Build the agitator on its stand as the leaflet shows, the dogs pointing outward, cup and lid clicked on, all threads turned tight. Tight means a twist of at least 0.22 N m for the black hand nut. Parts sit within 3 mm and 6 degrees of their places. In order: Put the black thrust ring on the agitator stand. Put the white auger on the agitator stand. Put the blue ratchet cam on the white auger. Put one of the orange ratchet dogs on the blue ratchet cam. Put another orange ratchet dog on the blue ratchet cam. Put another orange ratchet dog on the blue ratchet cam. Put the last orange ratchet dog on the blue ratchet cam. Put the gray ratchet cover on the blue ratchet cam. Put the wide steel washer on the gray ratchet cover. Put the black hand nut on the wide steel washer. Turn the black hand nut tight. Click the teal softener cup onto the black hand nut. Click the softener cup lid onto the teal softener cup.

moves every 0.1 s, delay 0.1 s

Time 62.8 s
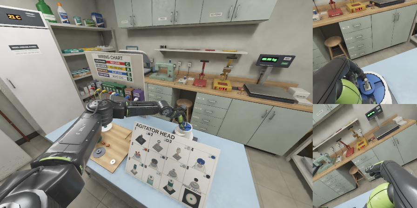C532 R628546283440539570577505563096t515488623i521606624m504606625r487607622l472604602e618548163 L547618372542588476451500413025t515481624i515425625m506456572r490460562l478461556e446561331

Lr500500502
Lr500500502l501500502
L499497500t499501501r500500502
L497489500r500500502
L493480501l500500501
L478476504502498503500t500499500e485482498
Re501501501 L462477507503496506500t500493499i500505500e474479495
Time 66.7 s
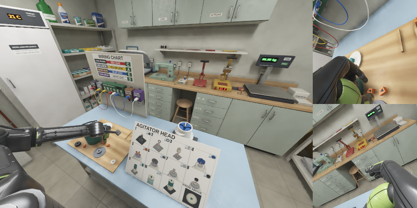C532 R628545284440539570577505563096t515488623i521606624m504606625r487607622l472604602e619548163 L418642365476597499507500400013t515473624i515433626m507457574r490460566l479461559e384560291

hold
hold
L500510498
L500520497
L499524497
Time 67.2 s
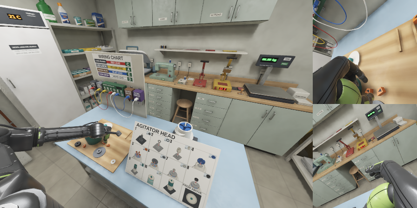C532 R628545284440539570577505563096t515488623i521606624m504606625r487607622l472604602e619548163 L419645364476597499506500400013t515473624i515433626m507457574r490460566l479461559e385560292

L499523498
L500519498
L500514499
L500507499
hold
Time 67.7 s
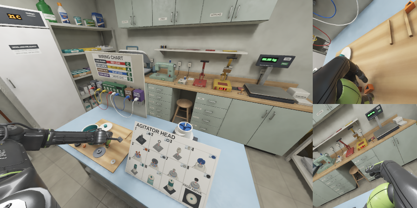C532 R628545284440539570577505563096t515488623i521606624m504606625r487607622l472604602e619548163 L418655364476597499507500400013t515473624i515433626m507457574r490460566l479461559e388562296

hold
Lt500494500i500506500
hold
Li500506500
Lt501495500i501506500
Lt500496500i501506500
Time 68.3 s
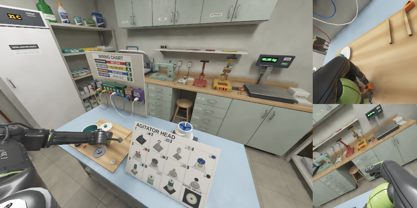C532 R628545284440539570577505563096t515488623i521606624m504606625r487607622l472604602e619548163 L418655364476597499507500400003t515467624i516440626m507457574r490460566l479461559e388562297

Lt500498500
Lt501495498i501506497m500500499
Lt501489496i502511495m500500497r500500497l500500498
Lt501485494i502514494
Lm500500497r500500497l501500497
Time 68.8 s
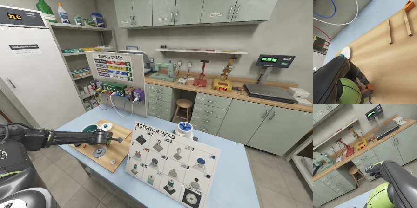C532 R628545284440539570577505563096t515488623i521606624m504606625r487607622l472604602e619548163 L418655364476597499507500400001t515466624i516443625m507456572r490460564l479461558e388562297

Lm500500497r500500497
Lt502487496m500500497r500500497l501499498
Lm500500497r500500497l500500498
L500498500
L500491500m500500497r500499497l500500498
L500481500
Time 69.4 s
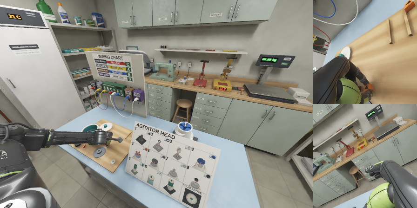C532 R628545284440539570577505563096t515488623i521606624m504606625r487607622l472604602e619548163 L418655364476597499506500400001t515466624i516443625m507456568r490460560l479460555e388562297

L504471500500504500500t502486496m500500497r500499498l500499498
L512464502499509500500
L525459505499517500500m500499498r499499498l500499498
L537455507500525500500
L543453508500529499500
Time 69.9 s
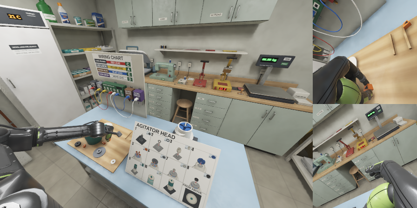C532 R628545284440539570577505563096t515488623i521606624m504606625r487607622l472604602e619548163 L424640365476597501493499400001t515465624i516443625m507456564r490459557l478459552e385560291

L544453509500530500500
L546455509500530500500
L548457509500530500500
Re500500501 L549460509500530499500e515488522
L551464508500530499500
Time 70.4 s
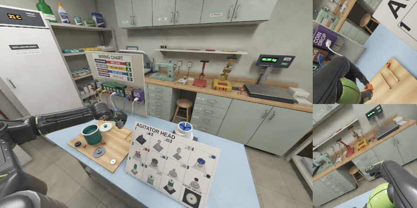C532 R628545284440539570577505563096t515488623i521606624m504606625r487607622l472604602e619548163 L449616370480597513442500418001t515465624i516443625m507455564r490458556l478459551e387558295

L552467508500530500500
L554472507500531500500
L556477506500531499500
L557482505500531499500e538487532
L558488504500530500500e543491532
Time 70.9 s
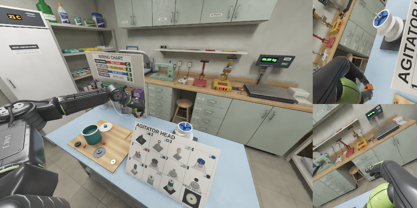C532 R628546284440539570577505563096t515488623i521606624m504606625r487607622l472604602e619549163 L477600375491597521408500462001t515465624i516443625m507455564r490458556l478459551e400551311

L559492504500528499500e548497531
L561499502500523499500
L562504501501519498500
L562509500500517498500
L561514500500516498500e559512517
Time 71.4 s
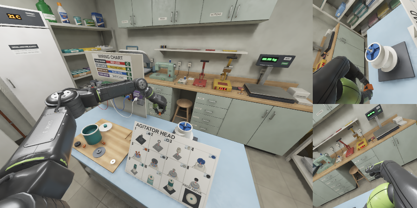C532 R628545284440539570577505563096t515488623i521606624m504606625r487607622l472604602e619549163 L514598377504597522401501511001t515465624i516443625m507455564r490458556l478459551e432551328

L560517500500515498500e562514512
L559518499500515498500e567516507
L553519499500515498500
L544520499501512499500
L527519499501507499500
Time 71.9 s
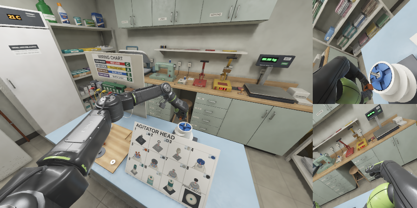C532 R628546283440539570577505563096t515488623i521606624m504606625r487607622l472604602e618548162 L543607378511598519407504537001t515465624i516443625m507455564r490458556l478459551e460558331

L512516499501503499500
L501509500
L498503500
hold
Lt503486496i502513496m500500499r500499500l500499500
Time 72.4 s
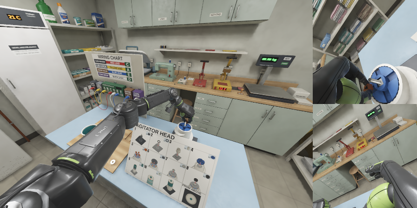C532 R628546283440539570577505563096t515488623i521606624m504606625r487607622l472604602e618548162 L551615378514597519410504543001t515465624i516443625m507455564r490458556l478459551e472563329

hold
hold
L498498499
L497498499
hold
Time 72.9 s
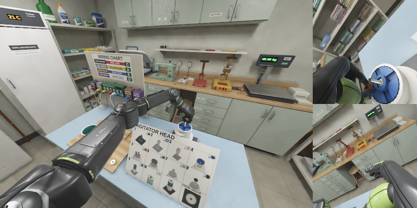C532 R628546283440539570577505563096t515488623i521606624m504606625r487607622l472604602e618548163 L551615378513597519410504543001t516465624i516442626m507455563r490457556l478458551e472563329

hold
L498499499500501500500
hold
L498499498500501500500
L497499497500504500500
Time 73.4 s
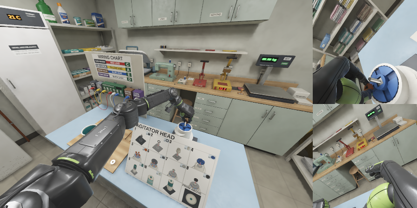C532 R628546283440539570577505563096t515488623i521606624m504606625r487607622l472604602e618548163 L551614378514597519410504544001t516465624i516442626m507455563r490457556l478458551e471563329

L496500496501506500500
L497500496501505501500
L497501497501504501500
L498501498
L498502499
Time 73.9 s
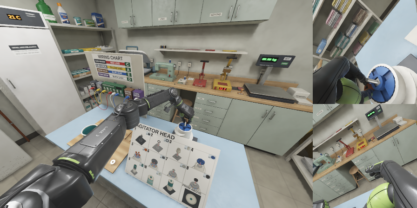C532 R628546283440539570577505563096t515488623i521606624m504606625r487607622l472604602e618548163 L550615376514597519414502551001t516465624i516442626m507455563r490457556l478458551e473563329

L498502500
L498502499
hold
hold
hold
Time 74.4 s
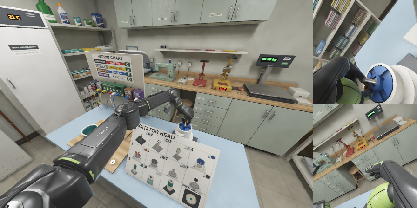C532 R628546283440539570577505563096t515488623i521606624m504606625r487607622l472604602e618548163 L550616376514597519414502551001t516465624i516442626m507455563r490457556l478458551e473564329

Lt500493498i501507498
Lt501500500i500501500
Lt500502500i500498500
Lt500504500i499496500
Lt499506500i499493499m500500502r500501502l500501501
Lm500503504r500503503l501502505
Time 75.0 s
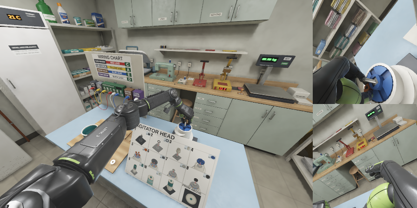C532 R628546283440539570577505563096t515488623i521606624m504606625r487607622l472604602e618548163 L550616376514597519414502551006t516468624i515439626m507455563r490458556l478458551e473564329

Lt500503500i500497500m500500505r500502506l500501503
Lm500502505r500501504l501501505
Lm499500507r500500503l501501504
Lr500500502
Lr500500502
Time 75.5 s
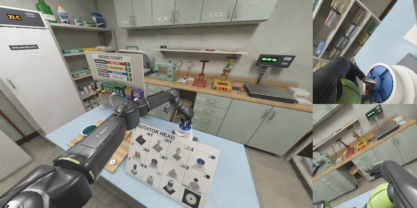C532 R628546283440539570577505563096t515488623i521606624m504606625r487607622l472604602e618548163 L550616376514597519414502551011t515472624i515434626m506457572r490460562l479461558e473564329

Lm500499502r500500502l500500501
Lr500500502l500500501
L498494499r500500502
L497484499
L489475500500497500500
L475470500500493500500e463482508
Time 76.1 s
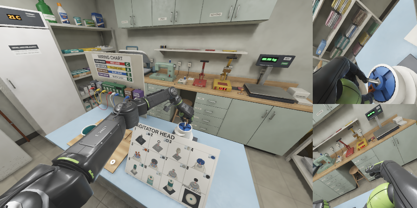C532 R628546283440539570577505563096t515488623i521606624m504606625r487607622l472604602e618548162 L549612376514597519414502551012t515472624i515434626m506456574r490460566l478461559e472563329

L458475501500488500500t500501500i500499500e444482507
L445488501500484500500e433488502
L439498501500482500500e432493496
L438503500500481501500e438493491
L439504500500481501500e441494485
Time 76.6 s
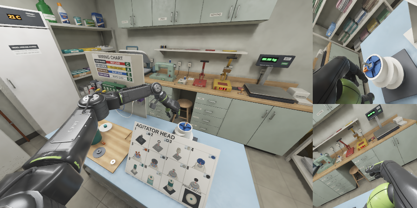C532 R628546283440539570577505563096t515488623i521606624m504606625r487607622l472604602e619548163 L524605377508597523403502526013t515473624i515433626m506456574r490460566l478461559e442555331

L438505500500482501500e446495482
L438506499500482501500
L438508499499481500500
L438509498500480500500
L439511497500480501500
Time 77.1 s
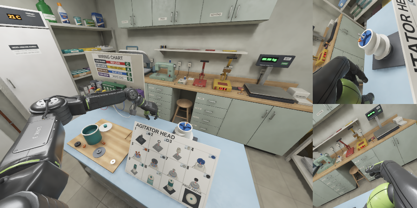C532 R628545284440539570577505563096t515488623i521606624m504606625r487607622l472604602e619549163 L491609377499597524400501491013t515473624i515433626m506456574r490460566l478461559e413553320

L439513496500480501500
L440516496500480500500
L441517495500480500500
L440517494500480500500
L441518493499481500500
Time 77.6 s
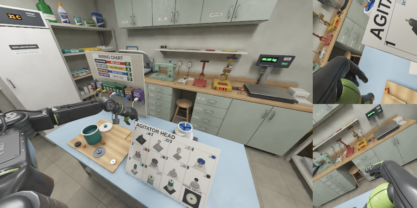C532 R628545284440539570577505563096t515488623i521606624m504606625r487607622l472604602e619549163 L459617375490597522411501455013t515473624i515433626m506456574r490460566l478461559e393557303

L441519492499482500500
L442520492500483501500
L442521491500483501500
L443521491500484500500
Re500500499 L444521491500484500500e489504474
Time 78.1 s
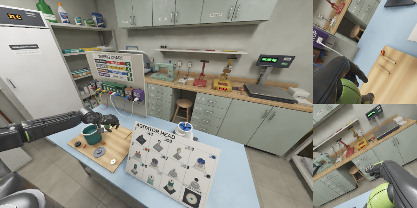C532 R628545284440539570577505563096t515488623i521606624m504606625r487607622l472604602e619549163 L424629370483597516432500426013t515473624i515433626m506456574r490460566l478461559e381559283

L452522492500486501500
L464523494500489500500
L478524496500493500500
L489521499
L497514500
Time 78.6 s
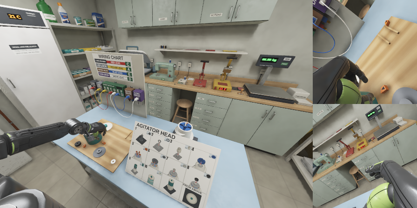C532 R628545284440539570577505563096t515488623i521606624m504606625r487607622l472604602e620548163 L408640367480597513446500416013t515473624i515433626m506456574r490460566l478461559e379560279

hold
hold
L500499500
hold
L501505500
L503513500500499501500
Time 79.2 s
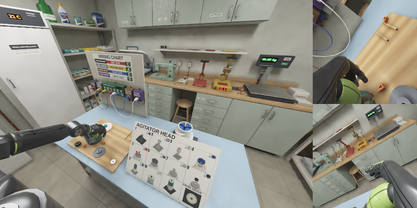C532 R628545284440539570577505563096t515488623i521606624m504606625r487607622l472604602e619548163 L407643368480597513446500416013t515473624i515433626m506456574r490460566l478461559e380560280

L504519500
L504521501
L503519501
L502515500
L500510499
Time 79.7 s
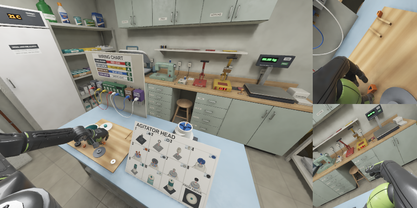C532 R628545284440539570577505563096t515488623i521606624m504606625r487607622l472604602e619548163 L409653368479597513447500415013t515473624i515433626m506456574r490460566l478461559e382560286

hold
L500500500
hold
hold
Lt500494500i500506500
hold
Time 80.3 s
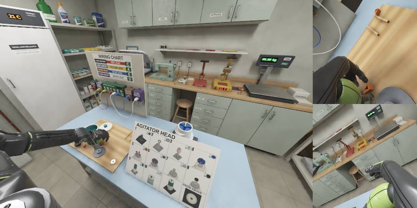C532 R628545284440539570577505563096t515488623i521606624m504606625r487607622l472604602e619548163 L409655368479597513447500415013t515473624i515433626m506456574r490460566l478461559e383561288

Li500507500
Lt500495500i501507500
Lt500496500i501507500
Lt500499500i501504499
Lt500494498i501508497m500500499r500499499
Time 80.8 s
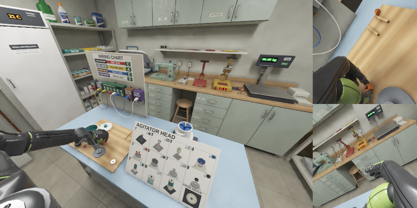C532 R628545284440539570577505563096t515488623i521606624m504606625r487607622l472604602e619548163 L409655368479597513447500415003t515467625i516442627m506456574r490460566l478461559e383561288

Lt501488496i502512495m500500497r500500497l501500497
Lt501484494i502514494
Lt502485495m500500497r500500497
Lt502485495i503515495m500500497r500500497l501500498
Lm500500497l501500498
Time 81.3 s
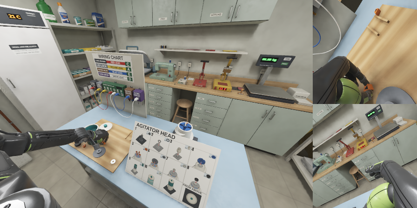C532 R628545284440539570577505563096t515488623i521606624m504606625r487607622l472604602e619548163 L409655368479597513447500415001t515466624i516443625m506456571r490460563l479461557e383561288

Lm500500497r500500497l500500498
hold
Lm500500497r500499497l500500498
hold
Lt503485495m500500497l500499498
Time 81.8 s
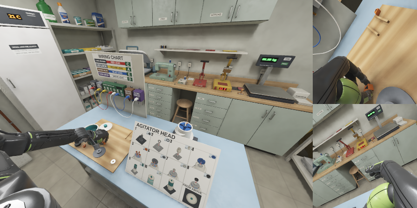C532 R628545284440539570577505563096t515488623i521606624m504606625r487607622l472604602e619548163 L409655368479597513447500415001t515466624i518443626m506456566r490460558l479461553e383561288

L501500500
Lm500499498r500499499
L501500499
Lm500499499r499499499l500499499
hold
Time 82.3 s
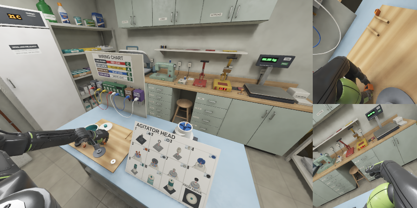C532 R628545284440539570577505563096t515488623i521606624m504606625r487607622l472604602e619548163 L409655368479597513447500415001t515466624i518443626m506455563r490459557l478459552e383561288

L500498500500499500500
L500492500t504486496r500498499
L501483500
L505473501500501500500
L512466504500502500500
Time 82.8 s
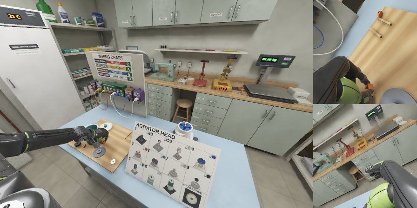C532 R628545284440539570577505563096t515488623i521606624m504606625r487607622l472604602e619548163 L410651368479597513447500415002t516466624i518443626m506455563r490457556l478459551e382560286

L526464510500503500500
L539463516500504500500
L547463518500505500500
L548463518500505500500
L549464517500506500500
